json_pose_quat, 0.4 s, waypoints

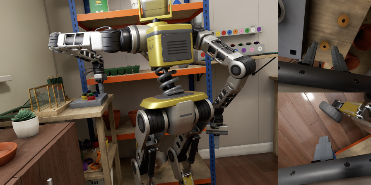R -24 -270 528, -9 11 -99, 64 77 3, 0. L 426 237 860, 0 0 -100, 94 -33 0, 35. Base. Camera -790 424 1033, 93 -34 -17, -36 -93 -10
{"right": {"position": [-0.024, -0.270, 0.528], "rotation": [0.059, -0.337, -0.939, -0.039], "gripper": 0.000}, "left": {"position": [0.426, 0.237, 0.860], "rotation": [0.000, -0.817, -0.577, 0.001], "gripper": 0.035}, "base": [0.000, 0.000, 0.000]}

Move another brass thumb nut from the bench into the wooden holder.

{"left": {"position": [0.426, 0.237, 0.841]}}
